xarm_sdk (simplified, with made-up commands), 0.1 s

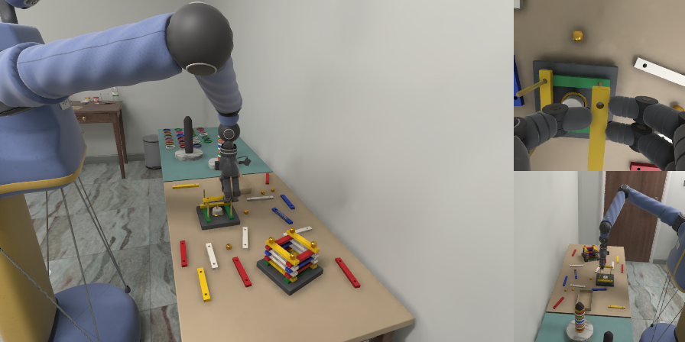R 658 -252 112, 0 1 -100, -6 -100 -1, 14, tips 0 -19 158, 15 18 159, -15 17 160. Base. Camera 355 -1170 644, 38 84 -40, 92 -39 5
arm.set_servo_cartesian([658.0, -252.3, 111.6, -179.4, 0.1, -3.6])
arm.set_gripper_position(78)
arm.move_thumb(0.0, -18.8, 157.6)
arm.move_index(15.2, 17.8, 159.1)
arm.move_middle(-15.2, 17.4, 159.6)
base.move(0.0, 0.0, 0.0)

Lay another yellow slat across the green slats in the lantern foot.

arm.set_servo_cartesian([657.8, -251.5, 101.2, -179.4, 0.1, -3.6])
arm.set_gripper_position(0)
arm.move_thumb(0.0, -14.8, 156.6)
arm.move_index(15.2, 15.5, 158.3)
arm.move_middle(-15.2, 13.4, 157.6)
base.move(0.1, 0.2, 0.0)
